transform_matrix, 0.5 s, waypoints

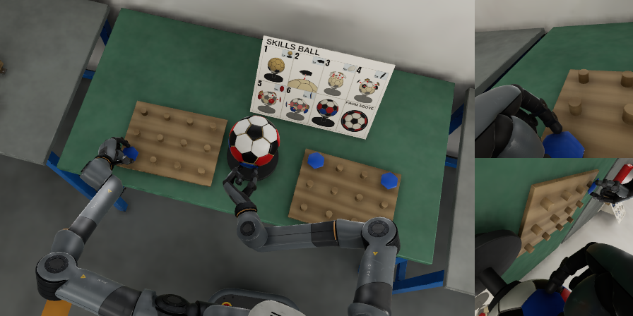R 543 101 941, 95 -27 -14, 22 94 -27, 20, tips 16 21 123, 26 71 125, 6 45 63, -14 43 57. L 580 510 827, 18 -37 -91, -84 -54 5, 24, tips 17 -19 124, 26 -74 125, 6 -44 75, -13 -41 67. Base. Camera 103 66 2334, 32 5 -95, 14 -99 0
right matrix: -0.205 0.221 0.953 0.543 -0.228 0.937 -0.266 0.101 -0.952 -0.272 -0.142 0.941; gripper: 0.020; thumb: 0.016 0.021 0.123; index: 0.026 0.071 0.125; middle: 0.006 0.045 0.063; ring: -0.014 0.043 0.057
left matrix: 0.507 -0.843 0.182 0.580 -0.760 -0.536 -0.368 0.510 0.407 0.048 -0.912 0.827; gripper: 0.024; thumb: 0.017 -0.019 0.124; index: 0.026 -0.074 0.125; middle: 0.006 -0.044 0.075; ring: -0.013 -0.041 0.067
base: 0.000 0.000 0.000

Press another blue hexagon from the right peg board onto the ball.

right matrix: -0.205 0.220 0.954 0.543 -0.228 0.937 -0.266 0.101 -0.952 -0.272 -0.142 0.941; gripper: 0.005; thumb: 0.017 0.028 0.122; index: 0.026 0.064 0.124; middle: 0.006 0.045 0.064; ring: -0.013 0.043 0.057
left matrix: 0.508 -0.842 0.181 0.580 -0.760 -0.537 -0.367 0.510 0.407 0.049 -0.912 0.824; gripper: 0.005; thumb: 0.018 -0.032 0.122; index: 0.025 -0.060 0.122; middle: 0.006 -0.044 0.072; ring: -0.013 -0.041 0.065
